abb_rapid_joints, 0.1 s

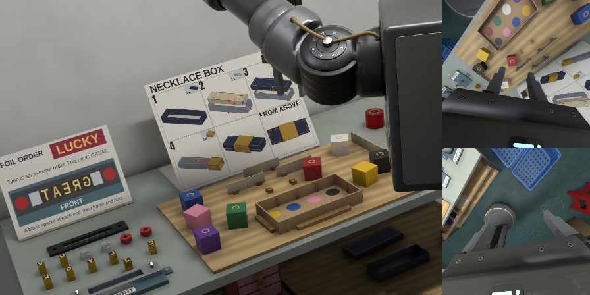R joints -31 135 41 114 -73 34 147, 445 -389 381, 0 0 -100, 0 -100 0, 110. L joints 124 44 -130 103 -70 20 122, 516 375 261, -1 0 -100, 37 93 0, 46. Torso joints 778. Base. Camera -1021 213 832, 89 20 -41, 15 -98 -16
T_ROB_R: MoveAbsJ [-30.7,134.7,40.5,114.4,-73.2,33.7,146.5], vmax, fine, tool0;
T_ROB_R: g_MoveTo 110.0;
T_ROB_L: MoveAbsJ [123.7,43.5,-130.0,102.9,-70.1,19.9,122.3], vmax, fine, tool0;
T_ROB_L: g_MoveTo 45.8;
Set_torso [778.0];
Set_base [0.0,0.0,0.0];

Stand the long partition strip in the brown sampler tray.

T_ROB_L: MoveAbsJ [119.7,38.8,-129.6,98.2,-67.0,19.9,106.0], vmax, fine, tool0;
T_ROB_L: g_MoveTo 19.0;
Set_base [-0.1,0.0,0.0];
